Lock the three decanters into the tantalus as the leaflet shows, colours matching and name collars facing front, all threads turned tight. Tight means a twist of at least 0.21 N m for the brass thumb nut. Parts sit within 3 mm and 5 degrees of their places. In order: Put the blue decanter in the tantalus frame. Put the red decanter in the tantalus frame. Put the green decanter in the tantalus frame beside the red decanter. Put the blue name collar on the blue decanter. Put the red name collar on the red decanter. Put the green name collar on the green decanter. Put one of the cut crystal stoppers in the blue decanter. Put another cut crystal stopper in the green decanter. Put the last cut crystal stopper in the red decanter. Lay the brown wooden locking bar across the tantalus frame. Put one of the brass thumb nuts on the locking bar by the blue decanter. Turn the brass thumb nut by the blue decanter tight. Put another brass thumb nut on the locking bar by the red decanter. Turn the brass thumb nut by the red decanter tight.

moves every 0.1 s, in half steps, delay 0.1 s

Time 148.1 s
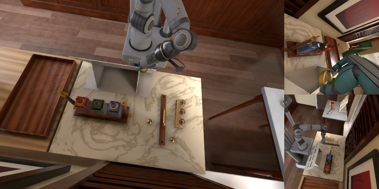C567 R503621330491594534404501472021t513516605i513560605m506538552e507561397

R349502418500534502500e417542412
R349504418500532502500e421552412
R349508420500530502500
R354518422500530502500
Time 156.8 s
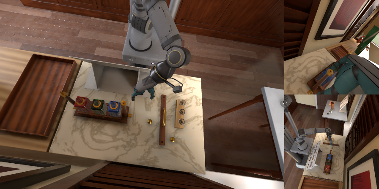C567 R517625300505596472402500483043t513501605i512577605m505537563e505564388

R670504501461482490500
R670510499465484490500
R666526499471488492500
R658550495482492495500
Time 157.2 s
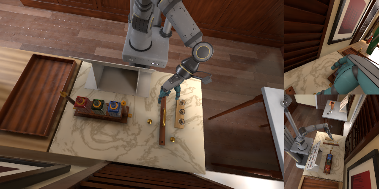C567 R544626299512588454404500474043t513501605i512577605m505537563e511567382

R640580494490494497500e561568407
R608614492e559576411
R576640492e554578421
R544658492e546578431
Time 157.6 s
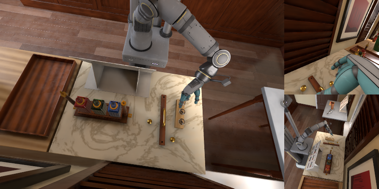C567 R566638298515585450404500471043t513501605i512577605m505537563e520578368

R524662491
R510654491
R504636492
R501604490
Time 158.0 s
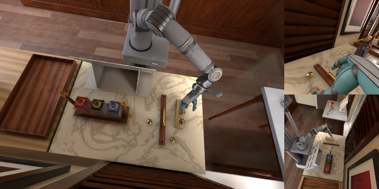C567 R570666296515585449404500471043t513501605i512577605m505537563e526589360

R501574486
hold
R500520494
hold
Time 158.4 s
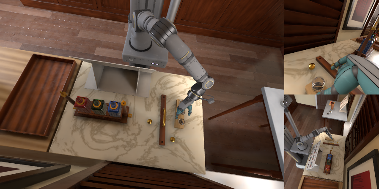C567 R571675295515585449404500471043t513501605i512577605m505537563e528595357

hold
hold
R500512492i500499500
R503526484500502500500t500503500i500495500
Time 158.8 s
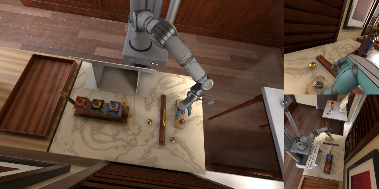C567 R571675294516585449404500471043t513501605i512577605m505537563e528595357

R505542478
R507548476t500503500i500495500
R503546478t500503500i500495500
R503536484t500503500i500495500
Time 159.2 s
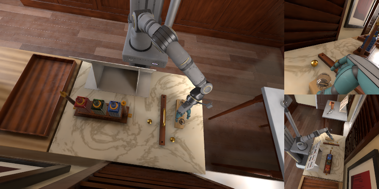C567 R572683291515585449404500472036t513505605i512570605m505537563e531601355

R501522490t500503500i500495500
Rt500503500i500495500
Rt500503500i500495500
Rt500503500i500495500
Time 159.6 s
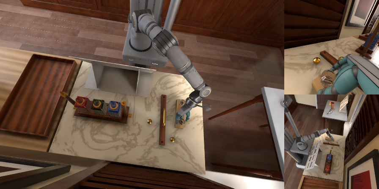C567 R572685290515585449404500472031t513508605i513565605m505537563e532604354

Rt500504500i500495500
Rt500504500i500494500
Rt500504500i500494500
Rt500504500i500500499
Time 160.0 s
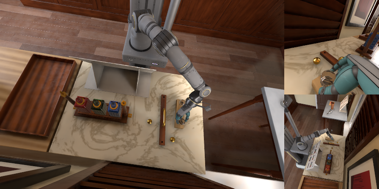C567 R572685290515585449404500472024t513512605i513560606m505537563e532604354

Rt500505500i500501500
R498498500t500505500
R498488500t500505500
R498476500t500501500i500498500
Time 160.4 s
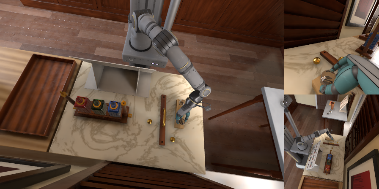C567 R572685290515585449404500471021t513516605i513563606m505537563e532604354

R498462500t500506498i501491498m500500499
R498456500t501512497i502485496m500500497
R498464500t501517496i502482495
R498476500i502484496m500500497
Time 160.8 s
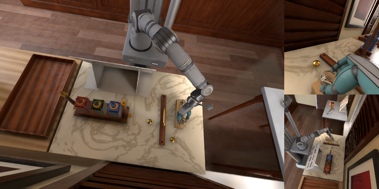C567 R572679290515585449404500471019t513517604i513560605m505537560e531600355

Rm500500497
hold
Rm500500497
hold
R498494500
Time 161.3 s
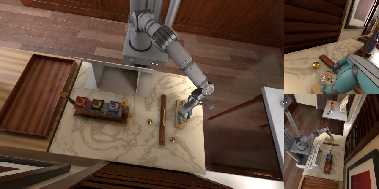C567 R572678290515585449404500472019t513517604i513560605m505537556e531600355

R496472500500498500500t502517496m500500498
R496442500500494500500
R494402498500488500500
R492370498500482500500m500501498
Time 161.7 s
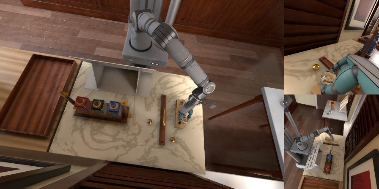C567 R572672290516585450405500469019t513517604i513560605m505537555e529595357

R482348495500476498500
R464340492500472500500
R431354482500470500500e411410563
R396376474500468500500
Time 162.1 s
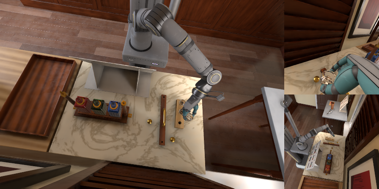C567 R566646288525585453411500455019t513517604i513560605m505538553e519581365

R366410465500466500500
R346440460502464500500
R335466457502464500500
R329482455502466500500
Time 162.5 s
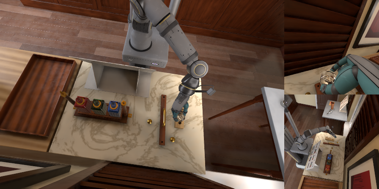C567 R547637283532585458420501440019t513517604i513560605m505538553e504571376

R325492457500468500500
R326496459500468500500
R324496464500470500500
R324496470500472500500
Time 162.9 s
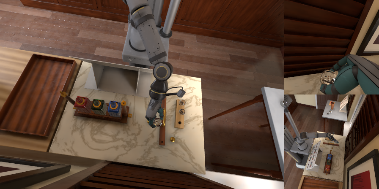C567 R520636277539585465431502427019t513517604i513560605m505538553e492570382

R323496478498478500500
R323496488498484500500
R324496508498490500500
R331496529
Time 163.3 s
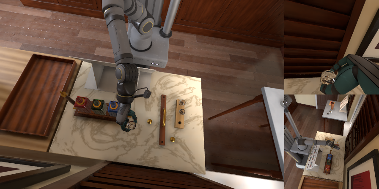C567 R490635275542585469439501420019t513517604i513560605m505538553e475576386

R366502571
R410508609
R457514633
R489518635
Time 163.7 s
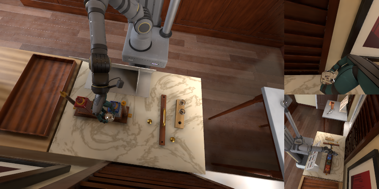C567 R475636290542585468440500420019t513517604i513560605m505538553e467577401

R506526606
R510530570t503516496i501485496
R508526536
hold
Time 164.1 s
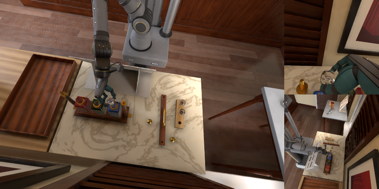C567 R477640302542585469440500420019t515517604i512560605m505538553e469574412

hold
hold
hold
Rt499516496
hold
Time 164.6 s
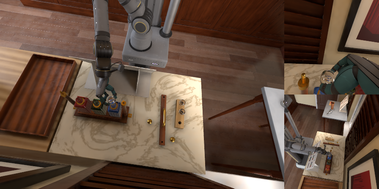C567 R477641302542585469440501420019t515517604i512560605m505538553e469574412

hold
R500500500
R500504500
R500506502498500500500
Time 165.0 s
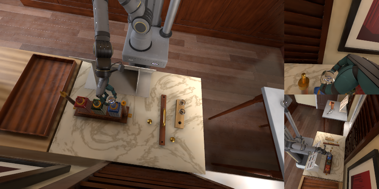C567 R477641302543585469440501420019t514517604i512560605m505538553e469574412

R498508502
R498510502498500502500
R498510500
R500512498
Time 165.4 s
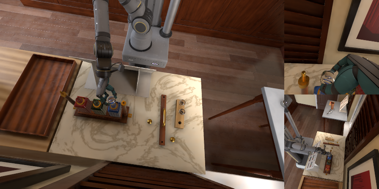C567 R477643303542585468440500420019t514517604i512560605m505538553e470573412

R500514498
R500514498
R500514500
R500514500
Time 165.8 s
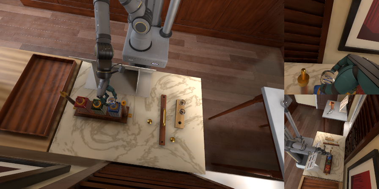C567 R477644302542585468440500420019t514517604i512560605m505538553e471572410

R500514500t499516496i503484496
R500514500
R500514500
R500510498
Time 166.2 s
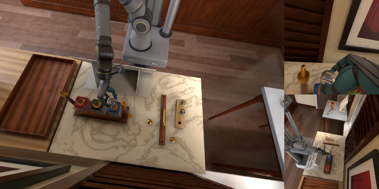C567 R477647303542585468440500420019t512517604i513560605m505538553e472572409

hold
hold
R500500500
hold
hold
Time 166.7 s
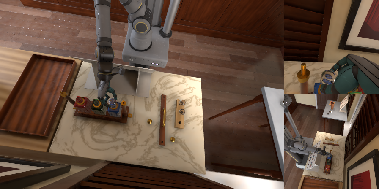C567 R477647302542585468440500420019t513517604i513560605m505538553e472572408

hold
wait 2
R498500498t501508499i501492499
Rt500499500i500499500
Ri500501500
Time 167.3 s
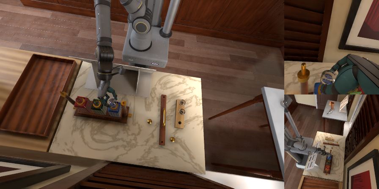C567 R477647302542585468440500420020t513517604i513561605m505538553e472572408

Rt500499500i500501500
R500500500t500499500i500502500
Rt500498500i500503500
Rt500491500i500509500m500499503
Rt500487500i500513500m500500505
Rt500488500i500512500m500500505
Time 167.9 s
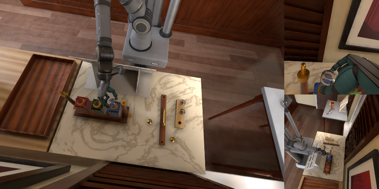C567 R477647303542585468440500420033t513508604i513570606m505537555e472572408

Rm500500505
Rt500497500m500499504
Rm500499504
hold
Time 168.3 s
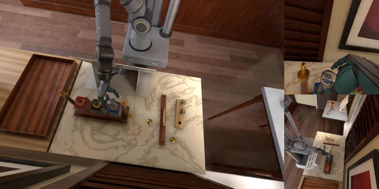C567 R477647303542585468440500420043t513501604i513577605m505537561e472572408

hold
R498492500
R494478502
R490458505
R488440509
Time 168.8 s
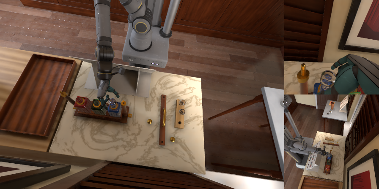C567 R476645303542585468440500420043t513501604i513577605m505536562e471573411

R490414507
R496386504e480518545
R520372491e497504524
R555378473e520484493
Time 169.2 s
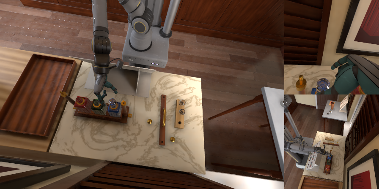C567 R475630303541585468440499420043t513501604i513577605m505536562e468575417

R594404453e542466460
R625436435e560456433
R642464428500504498500e586448421
R652484428498512496500
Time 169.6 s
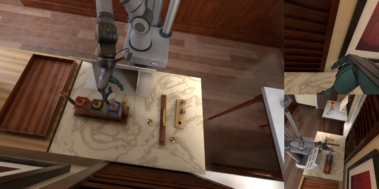C567 R492617295542585469440500420043t513501604i513577605m505536562e475569409

R659494437496522494500
R664498453494530494500
R667496477492534492500
R669494505490538493500
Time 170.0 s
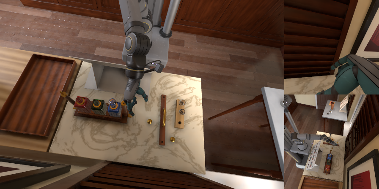C567 R513617287540584464431501427043t513501604i513577605m505536562e496563399

R664492533488540493500
R659494557488542493500
R650500578488544493500
R643506594488542495500
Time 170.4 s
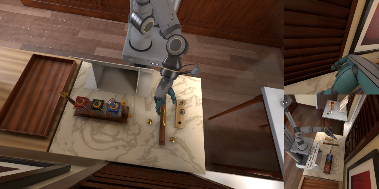C567 R539617291534580451418500443043t513501604i513577605m505536562e507561397

R636522601488540495500
R628544601490538495500
R613576588492532496500
R592610569494524498500
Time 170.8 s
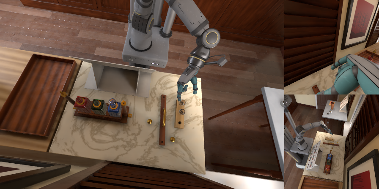C567 R560620306525576440407500463043t513501604i513577605m505536562e512564388

R569638546496516498500
R546656528
R527666513
R514670503e548582417
